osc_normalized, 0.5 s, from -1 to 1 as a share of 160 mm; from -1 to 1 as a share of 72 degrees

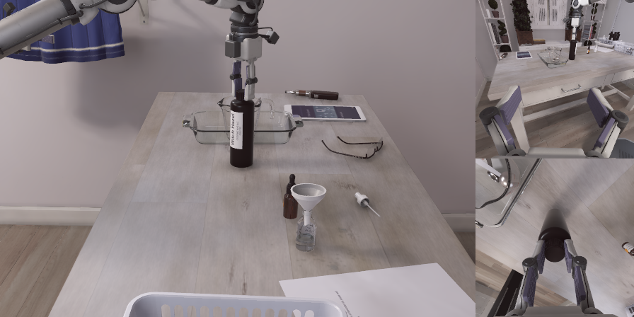R 713 -356 1067, 0 0 -100, 10 -100 0, 29. L 503 362 1089, 48 -88 -7, -88 -48 -2, 96. Camera -125 -1372 1452, 58 71 -39, 78 -63 1

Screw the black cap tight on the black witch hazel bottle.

[0.000, 0.003, -0.042, -0.001, 0.005, -0.044, 1.00, -0.003, 0.003, 0.001, 0.000, 0.000, 0.000, -1.00]
